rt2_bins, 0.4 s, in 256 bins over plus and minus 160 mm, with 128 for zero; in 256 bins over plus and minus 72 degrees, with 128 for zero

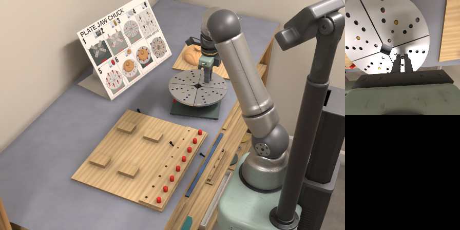R 375 -338 100, 0 0 -100, 1 -100 0, 9. Base. Camera -130 1112 1205, 32 -70 -65, -91 -42 0

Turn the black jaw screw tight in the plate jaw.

0 128 128 128 128 128 65 255 128 128 128
